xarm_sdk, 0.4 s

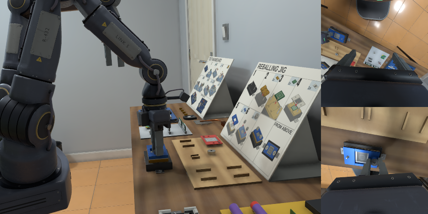R 391 -253 56, 0 0 -100, -15 -99 0, 22. L 396 48 294, 0 0 -100, 0 100 0, 110. Camera -1 -1025 349, 46 87 -19, 88 -48 -6
right.set_servo_cartesian([390.9, -253.2, 56.1, -179.8, 0.1, -8.8])
right.set_gripper_position(171)
left.set_servo_cartesian([396.1, 47.6, 293.9, 179.9, -0.1, 180.0])
left.set_gripper_position(850)

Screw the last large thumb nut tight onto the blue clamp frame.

right.set_servo_cartesian([390.7, -252.9, 57.8, -179.7, 0.1, -8.1])
right.set_gripper_position(256)
left.set_servo_cartesian([396.3, 47.7, 293.8, 179.9, -0.1, 180.0])
